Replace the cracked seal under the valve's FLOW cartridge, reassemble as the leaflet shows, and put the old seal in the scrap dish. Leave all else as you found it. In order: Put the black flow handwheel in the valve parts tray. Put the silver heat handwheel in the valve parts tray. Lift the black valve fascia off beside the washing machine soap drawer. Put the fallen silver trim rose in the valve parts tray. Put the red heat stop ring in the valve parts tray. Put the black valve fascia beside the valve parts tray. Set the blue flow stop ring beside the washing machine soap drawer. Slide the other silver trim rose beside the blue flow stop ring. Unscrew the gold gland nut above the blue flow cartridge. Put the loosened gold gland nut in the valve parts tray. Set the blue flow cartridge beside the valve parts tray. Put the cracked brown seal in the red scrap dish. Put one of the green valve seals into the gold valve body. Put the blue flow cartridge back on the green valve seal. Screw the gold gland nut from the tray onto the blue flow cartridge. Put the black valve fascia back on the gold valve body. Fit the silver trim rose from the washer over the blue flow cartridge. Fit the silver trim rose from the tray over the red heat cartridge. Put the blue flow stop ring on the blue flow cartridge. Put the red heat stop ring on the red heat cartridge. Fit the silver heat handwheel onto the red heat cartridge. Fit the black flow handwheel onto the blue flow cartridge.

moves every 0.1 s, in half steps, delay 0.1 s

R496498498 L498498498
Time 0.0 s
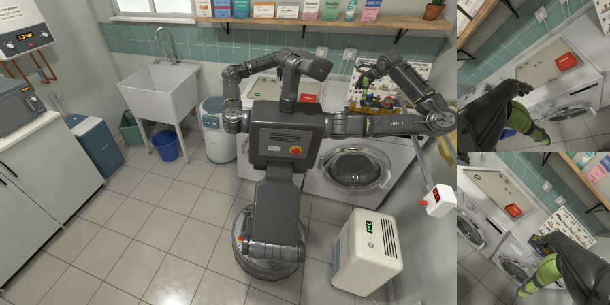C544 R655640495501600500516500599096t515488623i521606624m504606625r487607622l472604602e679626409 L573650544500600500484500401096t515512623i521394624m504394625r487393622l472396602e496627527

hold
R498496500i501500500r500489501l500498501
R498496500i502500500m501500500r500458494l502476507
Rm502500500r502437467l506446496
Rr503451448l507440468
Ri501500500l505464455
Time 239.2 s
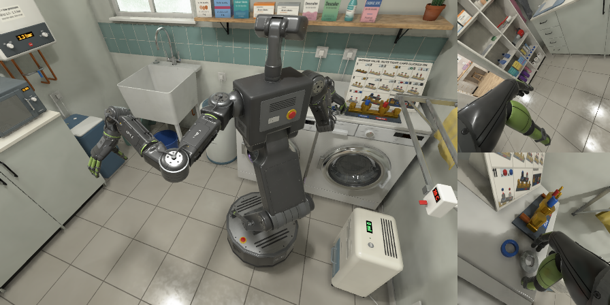C544 R666709561503600499596497472067t515506624i524588626m506587626r490540565l479539558e623688498 L372656401500600500579500561096t515512623i521394624m504394625r487393622l472396602e450628370

R500476502500488500500r500501501
R500490502500478500500
R502496500500472500500
R502498500500472500500
R500500502500472500500
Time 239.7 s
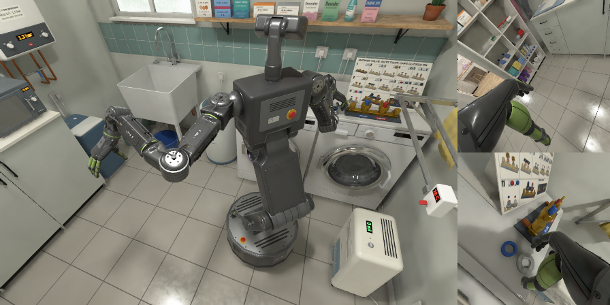C544 R666704561503600499599497487066t515506624i524587625m507587626r490540566l478539560e626687495 L372656401500600500579500561096t515512623i521394624m504394625r487393622l472396602e450628370

R500500502500472500500
R500498502500472500500
R502500502500472500500
R502500502502472500500
R500498502502472500500
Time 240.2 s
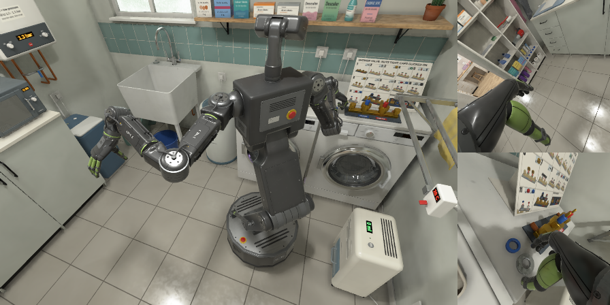C544 R666704561503600500599497515066t515506624i524587625m507587626r490540566l478539560e628687488 L372656401500600500579500561096t515512623i521394624m504394625r487393622l472396602e450628370

R500498502500470500500
R500500500500472500500
R500500502500474500500
R500500502500474500500
R502500502500478500500
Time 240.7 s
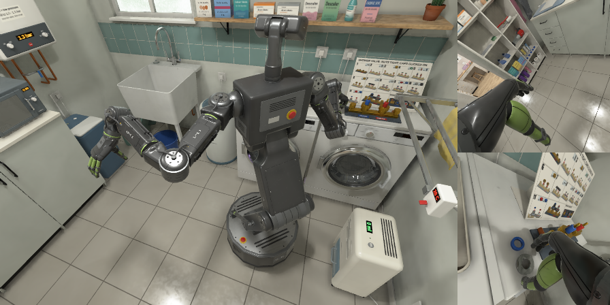C544 R666703561503600501591497540066t515506624i524587625m507587626r490540566l478539560e630685480 L372656401500600500579500561096t515512623i521394624m504394625r487393622l472396602e450628370

R502500502500486500500
R500498502500492500500
hold
hold
hold
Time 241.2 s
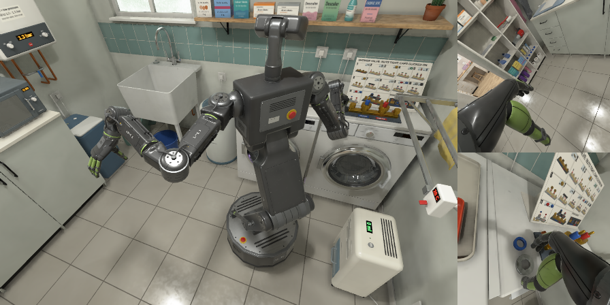C544 R666703561503600501586497552066t515506624i524587625m507587626r490540566l478539560e631684477 L372656401500600500579500561096t515512623i521394624m504394625r487393622l472396602e450628370

hold
hold
R502502500
hold
R500502502
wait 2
R502512502
R502522502
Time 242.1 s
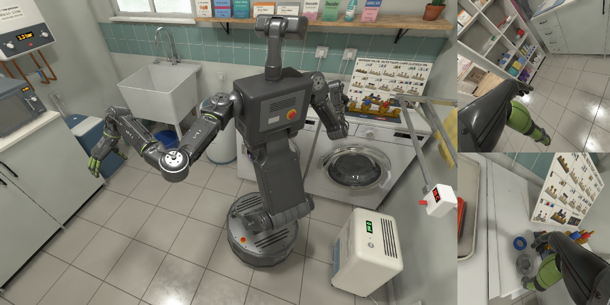C544 R666704561503600502586497552066t515506624i524587625m507587626r490540566l478539560e631684477 L372656401500600500579500561096t515512623i521394624m504394625r487393622l472396602e450628370

R500524502
R500520504e499500492
R500512502
R500504502
hold
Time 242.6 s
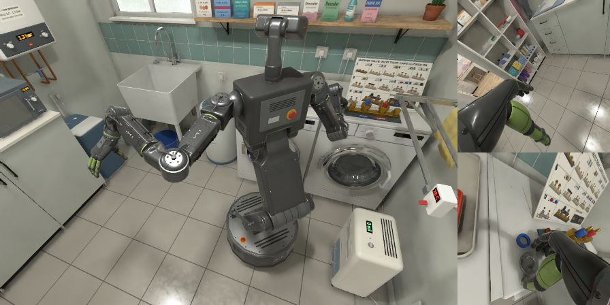C544 R666709561503600501586497552066t515506624i524587625m507587626r490540566l478539560e630685476 L372656401500600500579500561096t515512623i521394624m504394625r487393622l472396602e450628370

hold
R502500502
R502502502
R500504502
R500504502
R500504502
R500504502
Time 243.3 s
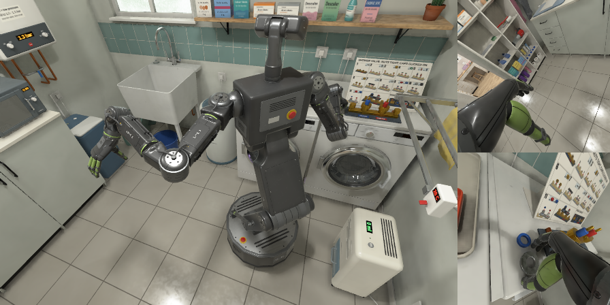C544 R666710561503600501586497552066t515506624i524587625m507587626r490540566l478539560e630685475 L372656401500600500579500561096t515512623i521394624m504394625r487393622l472396602e450628370

R500504502
Rt500500501
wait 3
Rt500505500i500494500m500494500
Rt500510500i500488500m500488500
Rt500510500i500488500m500488500
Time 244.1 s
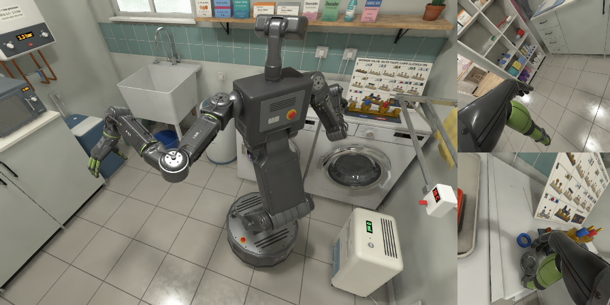C544 R666710561503600501586497552064t515507625i524586625m507586626r490540566l478539560e630685476 L372656401500600500579500561096t515512623i521394624m504394625r487393622l472396602e450628370

Rt500511500i500495500m500494500
Rt501510500i500495500m500495500
Rt501506500i500499500m500499500
Rt501503500i499498500m500497499r500500499l501500499
R502504502t501505499i499498499m500497498r500500497l501500497
Rt501507499i500496499m500495499
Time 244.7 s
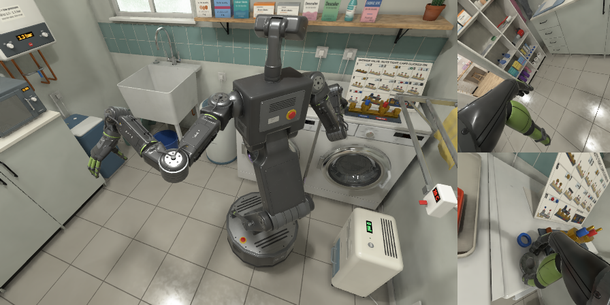C544 R666710561502600501586497552047t515512625i524574626m507574626r490540566l479539560e630685476 L371656401500600500579500561096t515512623i521394624m504394625r487393622l472396602e450628370

Rr500500497l500500497
Ri500497500r500500497
Rl500500498
R502504502r500501497l501501498
hold
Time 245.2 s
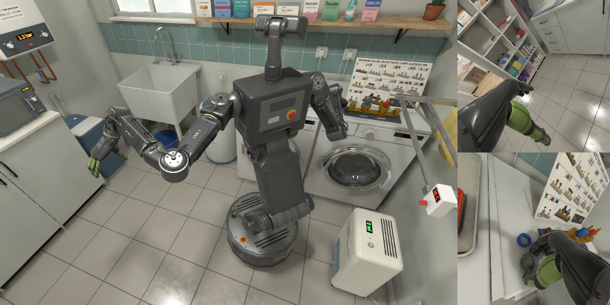C544 R666710561503600501586497552045t515512624i524572625m507573625r490541560l479540554e630685476 L371656401500600500579500561096t515512623i521394624m504394625r487393622l472396602e450628370

hold
Rt500508500r500501499l500501499
hold
R502502502
R502498502
R502496502
R500492502
R500490500
R500490500t500508499i500496500m499495499
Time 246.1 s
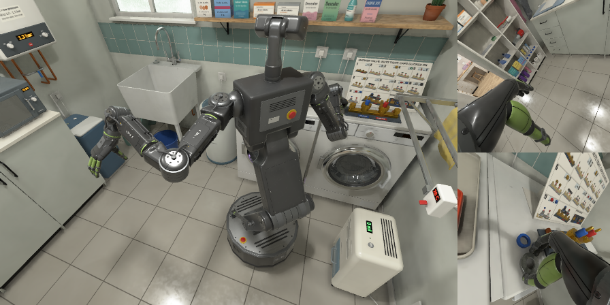C544 R666709561503600502586497552043t515514625i524572625m507572625r490542559l479541553e630685476 L372656401500600500579500561096t515512623i521394624m504394625r487393622l472396602e450628370

R502490502i500496500m499493499
R500490504
R500494504
hold
hold
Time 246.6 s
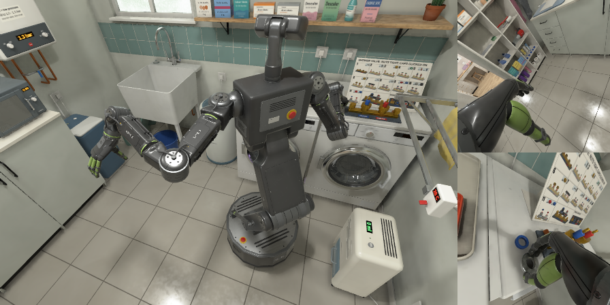C544 R666707561503600501586497552039t515516625i524568625m506572626r490542559l479541553e631684476 L372656401500600500579500561096t515512623i521394624m504394625r487393622l472396602e450628370

Rt500504500i500499500m500497499
Rt500501500i500501500m500501500
Rt500498500i500502500m500502500
Rt500496500i500504500m500504500
Rt500490500i500514500m500513500r500500502l500499501
Rt500488500i500519500m500516499r500500503l500499504
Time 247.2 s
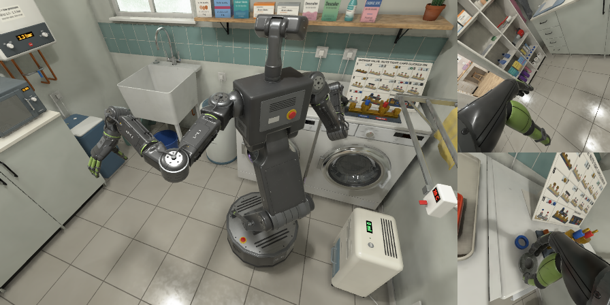C544 R666707561503600501586497552043t515514625i524571625m506574626r490542559l479541553e631684476 L372656401500600500579500561096t515512623i521394624m504394625r487393622l472396602e450628370

Rt500493500r500500504l500499504
Rl500499504
Rm500501500r500500502
Rr500500502
Rl501500501
Rr500499501
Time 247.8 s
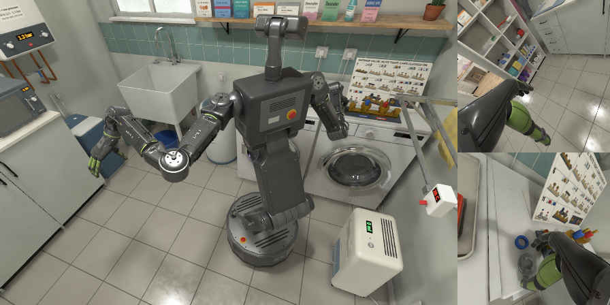C544 R666707561503600501586497552071t515504625i524589625m506590626r490541564l478539559e631684476 L372656401500600500579500561096t515512623i521394624m504394625r487393622l472396602e450628370

R500488502r500499501l500500501
R500468500
R504444500500502500500
R510422501500506500500r500500501
R520418501500514502500
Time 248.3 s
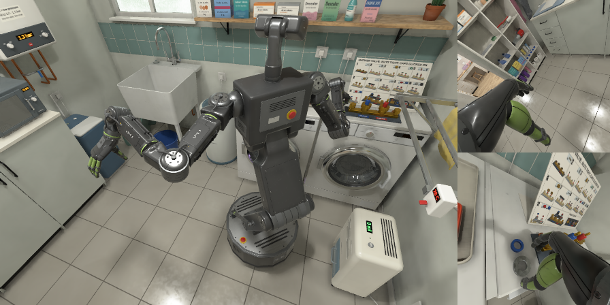C544 R667695561503600502587496550071t515504625i524590625m506590626r490540566l478539560e634682480 L372656401500600500579500561096t515512623i521394624m504394625r487393622l472396602e450628370

R536436499498524502500e531474540
R549450496498532502500e531472538
R555456497500536500500
R553462497500536500500
R551468496498534500500
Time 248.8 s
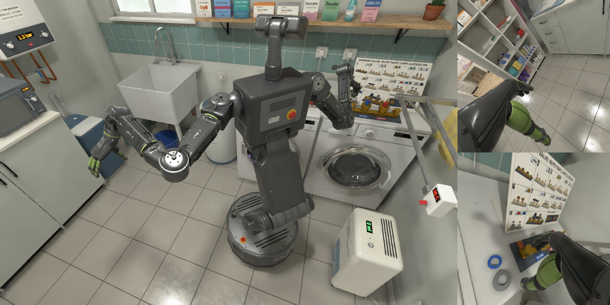C544 R678681560502600502597498526071t515504625i524590625m506590626r490540566l478539560e641677489 L372656401500600500579500561096t515512623i521394624m504394625r487393622l472396602e450628370

R553476497498534500500
R553484497498536500500
R551492496500536500500
R551498496500534500500
R551500496498534500500
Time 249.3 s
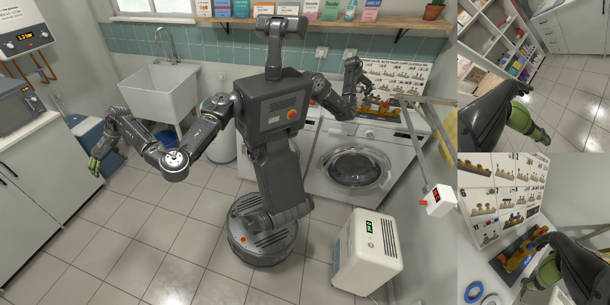C544 R693676558501600501600499492071t515504625i524590625m506590626r490540566l478539560e645671498 L372656401500600500579500561096t515512623i521394624m504394625r487393622l472396602e450628370

R551502496498536500500e515472524
R551502496500534500500
R549500496500532500500
R538500499500526500500
R526504499500520500500
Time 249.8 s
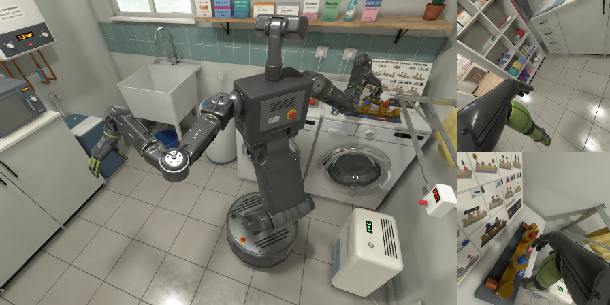C544 R707677557500600500592500461071t515504625i524590625m506590626r490540566l478539560e648663506 L372656401500600500579500561096t515512623i521394624m504394625r487393622l472396602e450628370

R514506500
R504502500498504498500
hold
hold
hold
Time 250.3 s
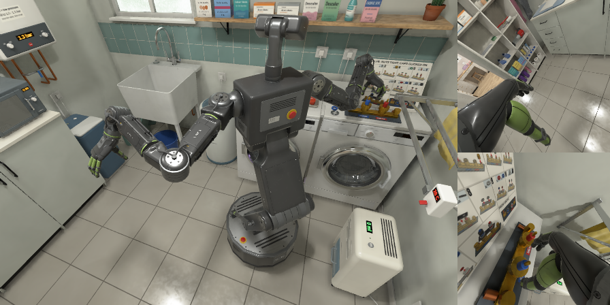C544 R710678556500600500589500454071t515504625i524590625m506590626r490540566l478539560e649661508 L372656401500600500579500561096t515512623i521394624m504394625r487393622l472396602e450628370

hold
R498498504
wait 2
R498498502
hold
R498498502
R498510500
R498528498
R498546498
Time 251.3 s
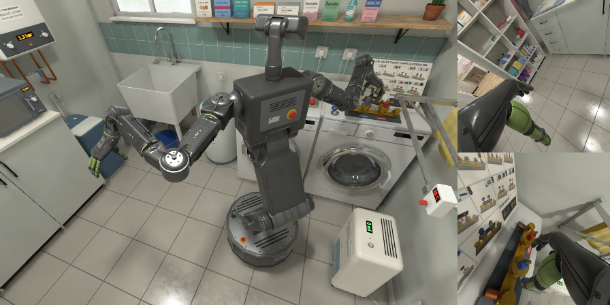C544 R709681556500600500589500454071t515504625i524590625m506590626r490540566l478539560e648662508 L372656401500600500579500561096t515512623i521394624m504394625r487393622l472396602e450628370

R498556502
R498556502
R498546502
R498530502
R498514502
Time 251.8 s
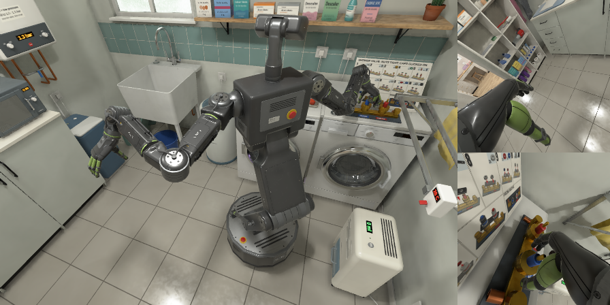C544 R709693556500600499589500454071t515504625i524590625m506590626r490540566l478539560e645667506 L372656401500600500579500561096t515512623i521394624m504394625r487393622l472396602e450628370

hold
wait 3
Rt500510500i500488500m500488500
R498500502
Rt500510500i500489500m500488500
R500502502t500509500i500492500m500488500
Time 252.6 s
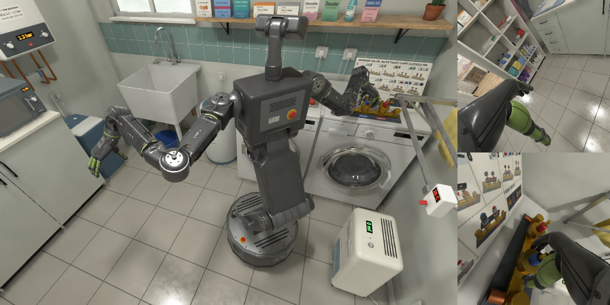C544 R709695556500600500589500454054t515511625i524580626m506580626r490540566l478539560e645668506 L372656401500600500579500561096t515512623i521394624m504394625r487393622l472396602e450628370

Rt500501500i499499500m500499500
Rt501509499i499496499m500496498r500500499l501500499
Rt502521496i499491498m500491496r500500497l501500497
Rt502528493i499486497m500485495
R498500502502494500500t502530493i498484497m500484495r500500497l501500497e503500488
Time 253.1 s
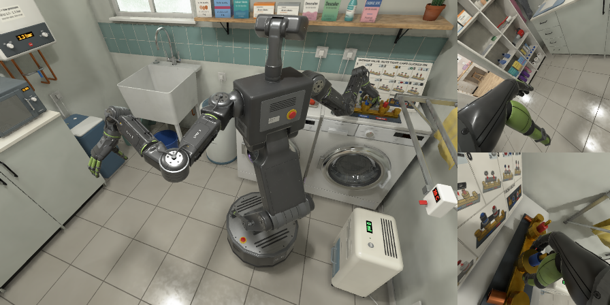C544 R709695556500600500589499454048t515515625i524578625m506578625r490540565l479539558e645668506 L372656401500600500579500561096t515512623i521394624m504394625r487393622l472396602e450628370

R498498500502470500500t502532492i498483497m500483495r500500497
R500498500500446500500l500500498
R500500500500434500500t502533491m500483495r499500497l500500498
R498500500500430500500l500500498
R498500500500432500500r500501497l500501498
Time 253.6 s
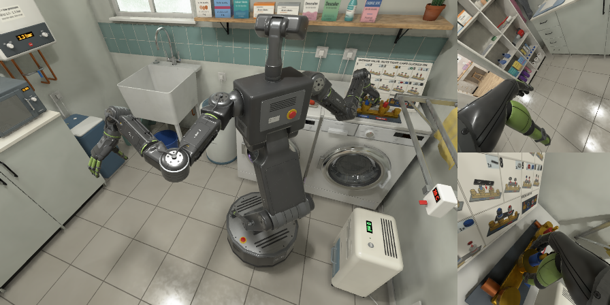C544 R709695556500600500599500488046t515515624i524577625m506577625r490540560l479539555e645670497 L372656401500600500579500561096t515512623i521394624m504394625r487393622l472396602e450628369

R500500500500432502500
R500500500500432502500
R500500500502432500500r499501498l500501498
R498500498502432500500
R500500498500438502500
